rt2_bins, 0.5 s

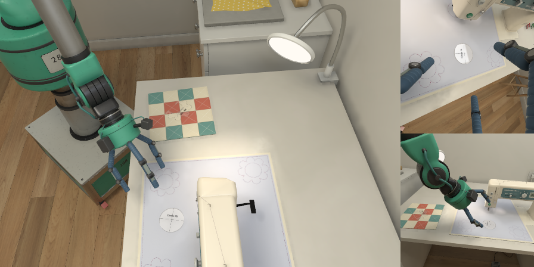R 803 -145 126, 66 -12 -74, 73 -13 67, 128. Camera 1226 -342 951, -42 41 -81, 74 67 -5

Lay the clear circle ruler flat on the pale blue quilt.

1 128 128 128 128 128 128 0
